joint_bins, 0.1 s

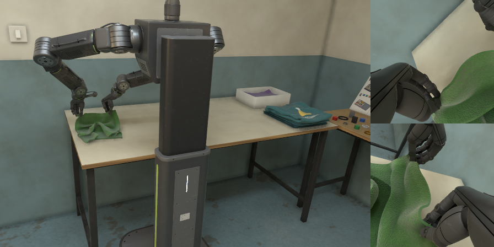R joints 57 -5 -94 62 38 -44 39, 490 174 83, -2 -2 -100, 71 71 -3, 0, tips 14 28 104, 19 39 105, 4 38 105, -10 38 103, -23 40 92. L joints 70 61 -115 98 23 -34 83, 493 319 82, -3 0 -100, -100 0 3, 0, tips 14 -36 102, 19 -49 105, 3 -49 104, -10 -44 102, -23 -46 92. Torso joints 846. Base. Camera -1141 533 658, 83 -43 -36, -44 -90 6

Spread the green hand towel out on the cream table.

127 127 127 124 128 131 128 0 128 128 128 128 128 128 128 128 128 128 128 128 128 128 128 126 126 128 125 125 129 131 0 128 128 128 128 128 128 128 128 128 128 128 128 128 128 128 134 128 128 128
